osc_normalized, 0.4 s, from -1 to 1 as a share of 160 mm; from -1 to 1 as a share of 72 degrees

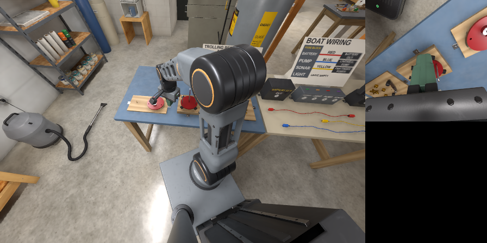R 432 39 1033, 1 1 -100, 80 61 1, 0. Base. Head -22 58. Camera 3 141 1535, 49 -20 -85, -37 -93 0

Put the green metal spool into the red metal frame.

[-0.002, 0.001, 0.000, 0.000, 0.000, 0.000, 1.00, 0.001, 0.000, 0.048, 0.000, 0.000]
